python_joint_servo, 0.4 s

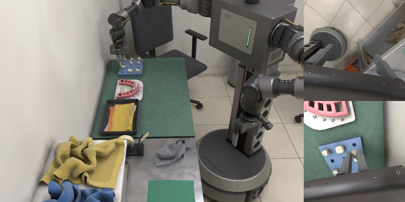R joints 93 69 -120 74 -64 8 -136, 443 -637 99, 0 0 -100, 79 -61 0, 14. L joints 100 52 -119 132 -70 -9 -112, 379 328 149, 0 -1 -100, 99 -14 0, 108. Torso joints 763. Base. Camera 1190 850 1096, -42 -65 -63, -82 58 -5
right.servo_j([1.619, 1.212, -2.090, 1.297, -1.116, 0.138, -2.374])
right.gripper.move(0.014)
left.servo_j([1.742, 0.904, -2.077, 2.297, -1.214, -0.156, -1.948])
left.gripper.move(0.108)
torso.move(0.763)
base.move(0.000, 0.000, 0.000)

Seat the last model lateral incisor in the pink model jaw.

right.servo_j([1.634, 1.216, -2.086, 1.303, -1.136, 0.136, -2.376])
right.gripper.move(0.000)
